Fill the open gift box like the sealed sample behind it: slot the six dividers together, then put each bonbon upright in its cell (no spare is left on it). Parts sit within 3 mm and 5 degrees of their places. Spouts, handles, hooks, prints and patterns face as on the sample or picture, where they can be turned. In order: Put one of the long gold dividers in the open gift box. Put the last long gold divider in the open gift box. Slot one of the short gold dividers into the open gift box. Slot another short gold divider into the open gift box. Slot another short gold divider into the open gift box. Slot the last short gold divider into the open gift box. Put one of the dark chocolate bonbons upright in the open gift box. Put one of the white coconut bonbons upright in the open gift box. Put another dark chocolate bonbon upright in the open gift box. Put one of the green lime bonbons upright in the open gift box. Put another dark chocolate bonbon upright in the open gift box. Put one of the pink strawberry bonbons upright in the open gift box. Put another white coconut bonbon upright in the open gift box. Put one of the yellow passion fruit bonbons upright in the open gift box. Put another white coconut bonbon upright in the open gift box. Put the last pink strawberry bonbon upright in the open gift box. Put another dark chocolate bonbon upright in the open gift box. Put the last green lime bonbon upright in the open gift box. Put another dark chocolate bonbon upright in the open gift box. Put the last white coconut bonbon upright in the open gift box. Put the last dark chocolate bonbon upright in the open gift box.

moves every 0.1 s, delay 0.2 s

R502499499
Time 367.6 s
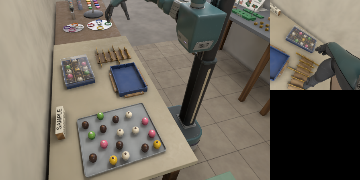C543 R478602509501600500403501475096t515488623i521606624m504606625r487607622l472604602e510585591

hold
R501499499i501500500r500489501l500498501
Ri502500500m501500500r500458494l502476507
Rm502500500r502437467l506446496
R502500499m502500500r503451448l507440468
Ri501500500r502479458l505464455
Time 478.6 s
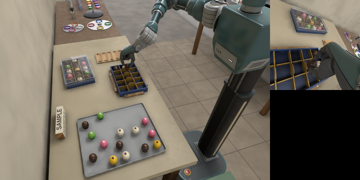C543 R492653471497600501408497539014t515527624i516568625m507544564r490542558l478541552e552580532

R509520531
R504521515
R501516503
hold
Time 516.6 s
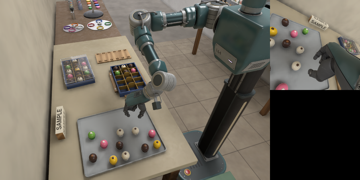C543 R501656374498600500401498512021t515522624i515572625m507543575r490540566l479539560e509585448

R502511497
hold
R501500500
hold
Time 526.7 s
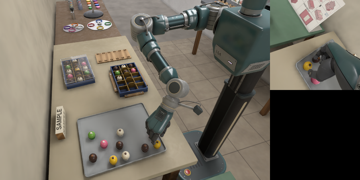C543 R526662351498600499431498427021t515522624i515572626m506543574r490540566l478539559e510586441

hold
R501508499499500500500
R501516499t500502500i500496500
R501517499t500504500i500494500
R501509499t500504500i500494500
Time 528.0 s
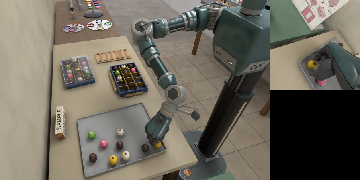C543 R526669350499600498432497427014t515526624i515565625m507543572r490540563l479539557e511591440

R499461507500502501500m500500497r500500497l500500498
R495461520500506500500
R489475537500512500500m500500497r499501498l500501499
R485490550500517500500
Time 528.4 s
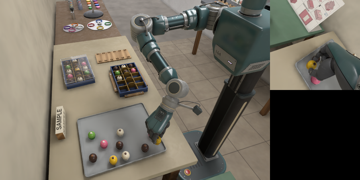C543 R525660352498600498431497428013t515526624i516565625m507544568r491540560l479539554e510585442

R483498555500519500500
R483500555500519500500m500501499r500501499l500501499
R484500555501518500500e502495545
R484500554501518500500
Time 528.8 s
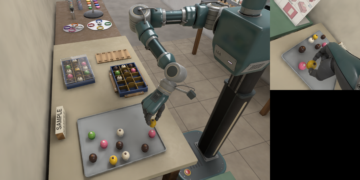C543 R521653366498600497420497440013t515526624i516565625m507544565r490541558l479540553e508581457

R484500554501518500500
R484502555501519500500
R484500555501519500500
R484499554501519500500
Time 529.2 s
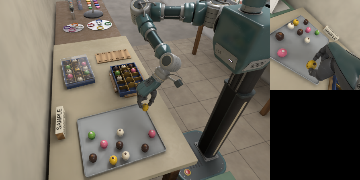C543 R513653392497600498406497466014t515526624i516565625m507545564r490542558l478541552e510580475

R484499554501518500500
R483500554500518500500
R483500554500518500500
R484500554501519500500e525495541
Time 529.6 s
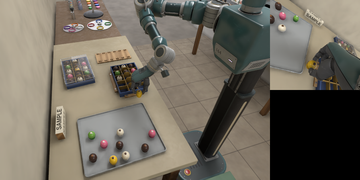C543 R507653411497600499401497488014t515526624i516565625m507545564r490542558l478541552e516579494

R484499554501519500500e527494538
R483499554501518500500e529495536
R483500555501518500500
R485505552501517500500
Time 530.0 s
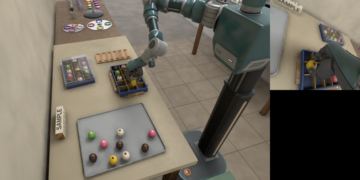C543 R499653436498600500401498517014t515526624i516565625m507545564r490542558l478541552e526578510

R486511545500516501500
R490518532500512500500
R495521517
R499517505
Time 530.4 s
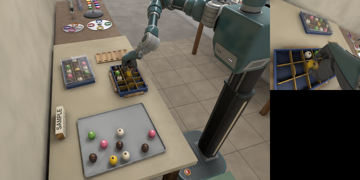C543 R493655457498600501408498539014t515526624i516565625m507545564r490542558l478541552e538578522

hold
hold
hold
R502499499
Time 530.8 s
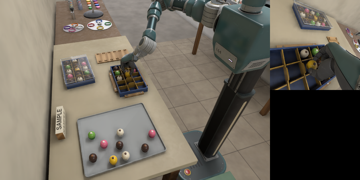C543 R491662462498600501410498544014t515526624i516565625m507545564r490542558l478541552e538580523

R502501499
R501506499
R501512499
R501515500
R502514500
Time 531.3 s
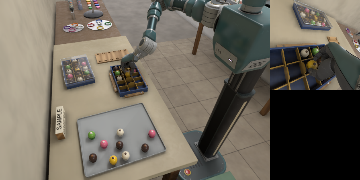C543 R492663462498600501410498544014t515526624i516565625m507545564r490542558l478541552e538580522

R502508500
R502504499t500505499i500495499r500501500
Rt500502500i500498500r500501500
Rt500499500i500501500r500499500
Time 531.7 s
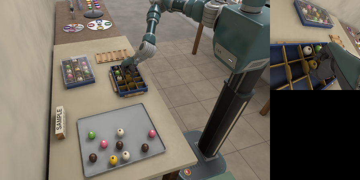C543 R492668462498600501410498544014t515526624i516565625m507545564r490542558l478541552e537582521

Rt500498500r500499500
Rt500497500i500501500
Ri500501500
Rt500497500
hold
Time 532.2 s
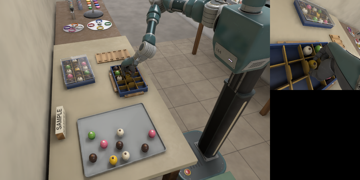C543 R492668462498600501410498544016t515526624i515568626m507545564r490541558l478541552e537582521

R501499499t500496500
R501498499i501501499
R501497499t500495501
hold
Ri500500501
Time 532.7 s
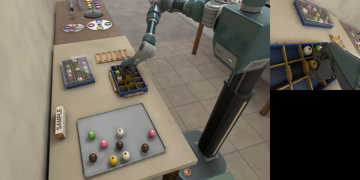C543 R492668462498600501410498544017t515524623i515568625m507545564r490541558l478541552e537582521

hold
hold
hold
R502490499t501495500i500501499
R502481497
